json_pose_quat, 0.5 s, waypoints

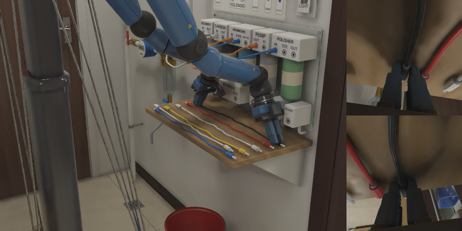R 553 -274 18, 1 -50 -87, 100 2 1, 13. L 552 203 19, -1 50 -86, -100 -1 0, 13. Base. Camera -399 -1253 590, 46 82 -34, 87 -50 -2
{"right": {"position": [0.553, -0.274, 0.018], "rotation": [0.186, 0.678, 0.688, -0.179], "gripper": 0.013}, "left": {"position": [0.552, 0.203, 0.019], "rotation": [0.183, -0.685, 0.680, 0.185], "gripper": 0.013}, "base": [0.000, 0.000, 0.000]}

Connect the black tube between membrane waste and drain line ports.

{"right": {"position": [0.546, -0.298, 0.049], "rotation": [0.185, 0.678, 0.688, -0.179], "gripper": 0.000}, "left": {"position": [0.546, 0.179, 0.049], "gripper": 0.000}}
